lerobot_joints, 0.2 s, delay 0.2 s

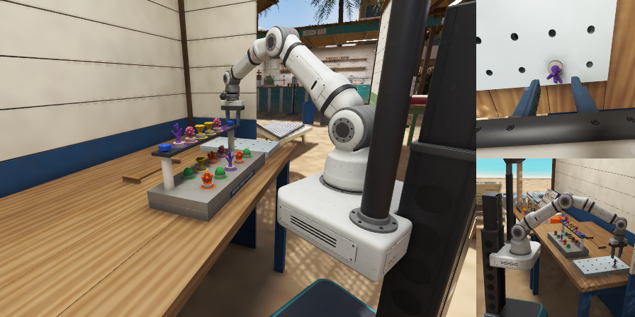R joints 6 46 66 0 67 54, 728 -64 106, 0 0 -100, 87 50 0, 43. Torso joints 419. Base. Camera -263 633 314, 77 -56 -31, -59 -80 -2
{"j1.pos": 5.5, "j2.pos": 46.3, "j3.pos": 66.4, "j4.pos": 0.1, "j5.pos": 67.3, "j6.pos": 54.4, "grip.pos": 39, "t1.pos": 418.7, "forward.pos": 0.0, "left.pos": 0.0, "turn_left.pos": 0.0}

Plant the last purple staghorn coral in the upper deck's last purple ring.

{"j1.pos": 5.5, "j2.pos": 49.1, "j3.pos": 69.4, "j4.pos": 0.1, "j5.pos": 61.5, "j6.pos": 54.4, "grip.pos": 39, "t1.pos": 418.7, "forward.pos": -0.3, "left.pos": 0.0, "turn_left.pos": 0.0}
